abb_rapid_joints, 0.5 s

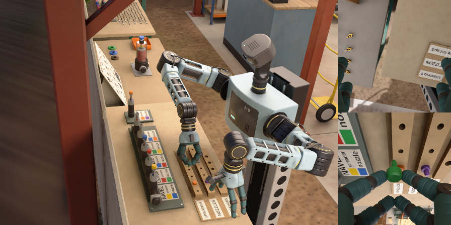R joints 113 30 -108 119 -82 47 101, 390 48 989, 12 47 -88, -97 23 -1, 15, tips 18 -16 130, 19 15 130, -19 7 127, -19 -7 128. L joints 135 65 -117 87 -73 106 -70, 462 402 1126, 0 0 -100, 0 -100 0, 112, tips 19 66 131, 19 -66 131, -19 -66 131, -19 66 131. Torso joints 678. Base. Camera 1113 1166 2076, -40 -74 -54, -89 45 5
T_ROB_R: MoveAbsJ [112.6,29.7,-108.2,119.2,-81.5,46.5,100.8], vmax, fine, tool0;
T_ROB_R: g_MoveTo 15.1;
T_ROB_R: Set_thumb [18.4,-16.0,129.9];
T_ROB_R: Set_index [18.6,15.2,130.2];
T_ROB_R: Set_middle [-18.6,6.6,127.5];
T_ROB_R: Set_ring [-18.6,-7.2,127.6];
T_ROB_L: MoveAbsJ [135.1,64.7,-116.6,86.6,-72.7,106.0,-70.0], vmax, fine, tool0;
T_ROB_L: g_MoveTo 111.7;
T_ROB_L: Set_thumb [18.6,66.1,131.0];
T_ROB_L: Set_index [18.6,-66.1,131.0];
T_ROB_L: Set_middle [-18.6,-66.1,131.0];
T_ROB_L: Set_ring [-18.6,66.1,131.0];
Set_torso [677.9];
Set_base [0.0,0.0,0.0];

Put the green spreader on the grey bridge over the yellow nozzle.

T_ROB_R: MoveAbsJ [115.7,49.1,-104.0,116.4,-66.3,59.6,76.4], vmax, fine, tool0;
T_ROB_R: g_MoveTo 0.0;
T_ROB_R: Set_thumb [18.3,-3.2,125.9];
T_ROB_R: Set_index [18.6,-4.8,122.2];
T_ROB_R: Set_middle [-18.6,-4.3,122.3];
T_ROB_R: Set_ring [-18.6,3.5,122.4];
T_ROB_L: MoveAbsJ [135.1,64.7,-116.6,86.5,-72.7,106.0,-70.1], vmax, fine, tool0;
Set_base [0.0,-0.1,0.0];
